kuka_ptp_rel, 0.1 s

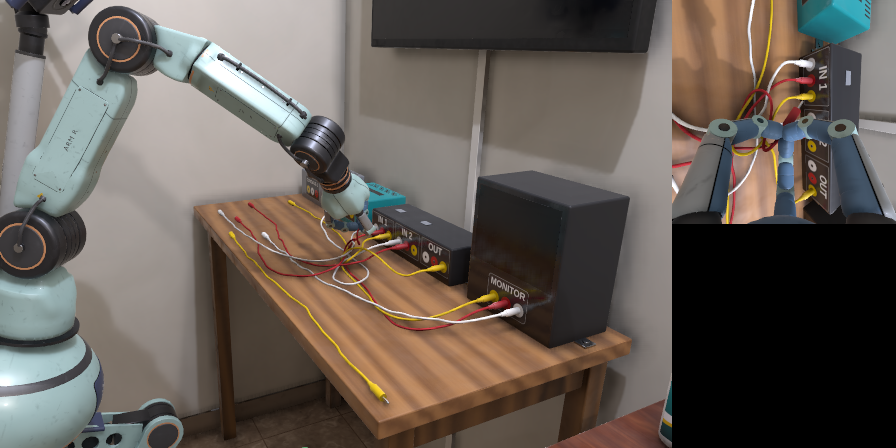R joints 27 10 101 58 48 -36, 566 -112 77, 54 34 -77, 79 -51 32, 0, tips 0 -9 133, 5 3 131, -7 7 134. Torso joints 24. Base. Camera 45 -1046 436, 42 85 -31, 90 -44 1

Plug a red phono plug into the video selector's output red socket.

PTP_REL {A1 0.82, A2 -0.34, A3 0.90, A4 0.97, A5 -3.78, A6 3.41}
GRIP(8.3)
SET_index({index_x -0.5, index_y -0.4, index_z -0.9})
SET_middle({middle_x 1.0, middle_y -0.4, middle_z -0.9})
